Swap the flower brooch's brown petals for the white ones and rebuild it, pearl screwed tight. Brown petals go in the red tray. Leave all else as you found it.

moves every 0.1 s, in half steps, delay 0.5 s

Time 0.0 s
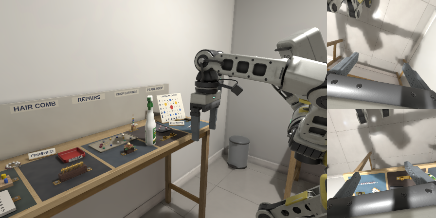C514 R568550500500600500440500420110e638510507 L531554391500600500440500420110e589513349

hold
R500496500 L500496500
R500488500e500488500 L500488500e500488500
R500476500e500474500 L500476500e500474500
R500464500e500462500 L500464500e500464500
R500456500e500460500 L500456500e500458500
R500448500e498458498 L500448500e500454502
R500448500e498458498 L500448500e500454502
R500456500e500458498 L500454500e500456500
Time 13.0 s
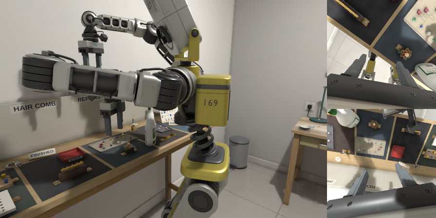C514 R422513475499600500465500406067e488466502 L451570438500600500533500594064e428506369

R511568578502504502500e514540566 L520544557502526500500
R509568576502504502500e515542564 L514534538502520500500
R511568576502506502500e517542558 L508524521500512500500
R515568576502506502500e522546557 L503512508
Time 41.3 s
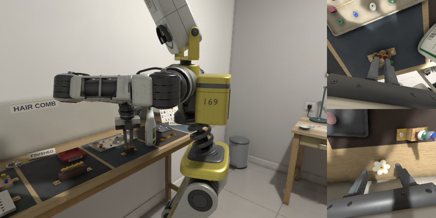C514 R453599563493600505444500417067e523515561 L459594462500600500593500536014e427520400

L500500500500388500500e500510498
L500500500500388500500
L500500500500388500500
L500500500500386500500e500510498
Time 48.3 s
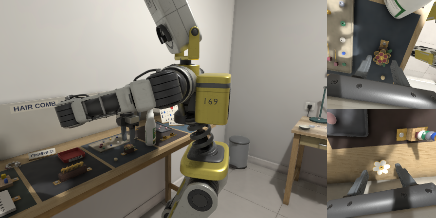C514 R453598563493600505444500417067e523515561 L459591462500600500573500431048e429538397

L500502500
hold
hold
L500500500500500500497
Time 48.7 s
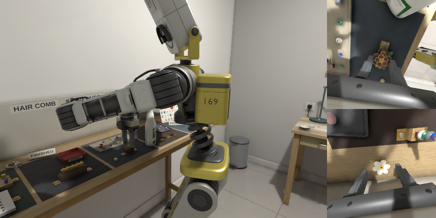C514 R453598563493600505444500417067e523515561 L459595462500600500574500433040e430540396

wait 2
L500500500500500500497
hold
L500500500500500500497
hold
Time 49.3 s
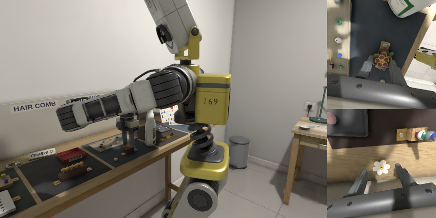C514 R453598563493600505444500417067e523515561 L459596462500600500574500433040e430541396

L500500500500500500497
hold
hold
hold
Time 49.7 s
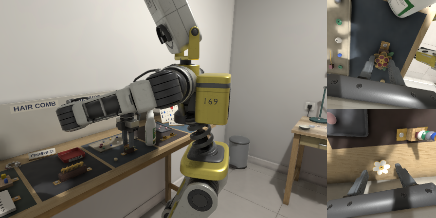C514 R453598563493600505444500417067e523515561 L459596462500600500574500433034e430541396

hold
L500490500
L500480500
L500476500
L500478502
hold
L500496500
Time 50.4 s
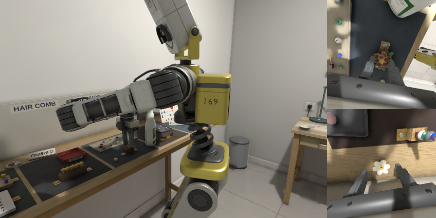C514 R453598563493600505444500417067e523515561 L459596462500600500574500433032e430541396

hold
hold
L492488497
L483480492
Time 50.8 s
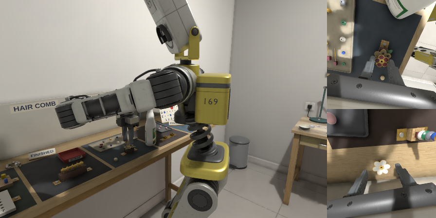C514 R453598563493600505444500417067e523515561 L459591462500600500574500433032e429539396

L460484483
L437496472
L421508467
L419518466
L441542475e500506462
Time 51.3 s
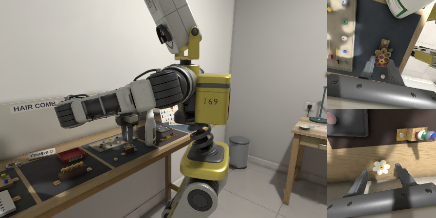C514 R453598563493600505444500417067e523515561 L458589462500600500574500433032e429538396

L465562486
L485560494
L494544497
L498528498
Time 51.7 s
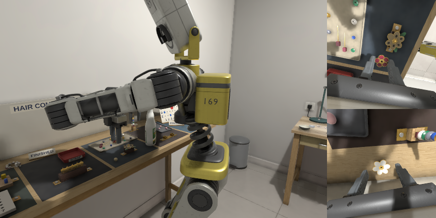C514 R453598563493600505444500417067e523515561 L444589456500600500574500433032e427536387

L500516500
L500508500
hold
L500502500
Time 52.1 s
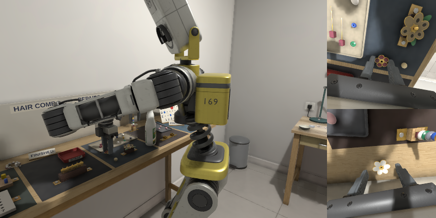C514 R453598563493600505444500417067e523515561 L437601453500600500574500433032e428540382

hold
L500502500500500500509
hold
L502498500
L502482500
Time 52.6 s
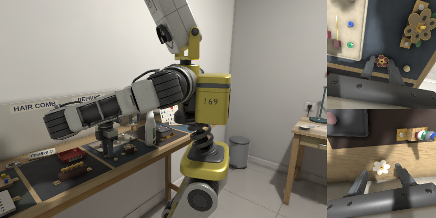C514 R453598563493600505444500417067e523515561 L437603453500600500574500433032e429541381

L506462503
L513440506
L527428511500500500520e490466513
L554444522500502500500e494474536
